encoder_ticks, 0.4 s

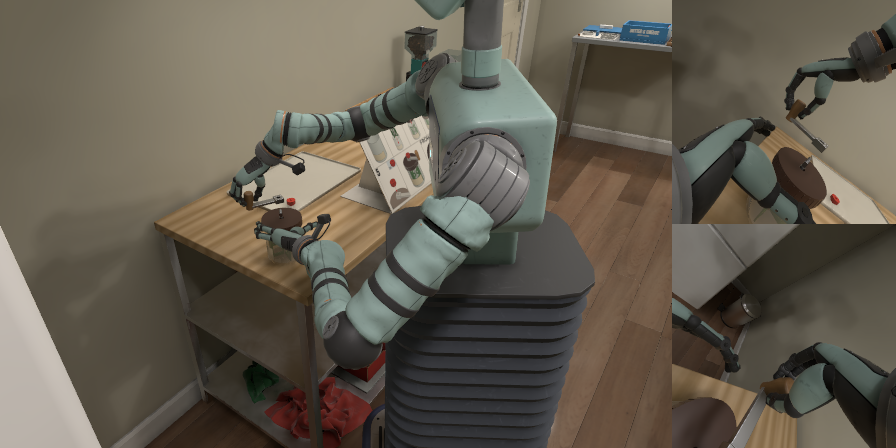R joints 43 44 -39 117 62 -102 56, 492 -163 191, 15 -27 -95, 87 49 0, 16, tips 13 25 104, 20 54 105, 6 54 105. L joints 39 22 -74 96 123 34 -12, 400 -139 139, 5 -99 -14, -100 -5 0, 81, tips 13 30 91, 17 -108 92, 4 -109 92. Torso joints 317. Base. Camera 185 883 779, 8 -84 -53, -100 -7 -4
2536,2545,1603,3375,2749,890,2680,16,13,25,104,20,54,105,6,54,105,2487,2298,1205,3145,3442,2434,1911,81,13,30,91,17,-108,92,4,-109,92,317,0,0,2048

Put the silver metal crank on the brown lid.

2534,2538,1602,3343,2774,894,2682,1,14,35,101,19,47,103,6,50,104,2487,2298,1205,3145,3442,2433,1911,81,12,30,91,17,-108,91,4,-109,92,317,0,0,2048
